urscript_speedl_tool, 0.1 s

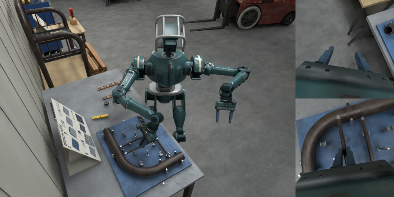R -48 1015 712, -43 87 -24, -48 0 88, 12. L 469 949 842, -6 83 -55, -100 -1 9, 68. Base. Camera 1100, -1 67 75, 100 1 0

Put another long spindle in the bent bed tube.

speedl(in_tool([0.000, 0.000, 0.000, 0.00, 0.00, 0.00]), a=5) # right
rq_move(255) # right
speedl(in_tool([0.000, 0.000, 0.000, 0.00, 0.00, 0.00]), a=5) # left
rq_move(99) # left
set_base([0.000, 0.000, 0.00])
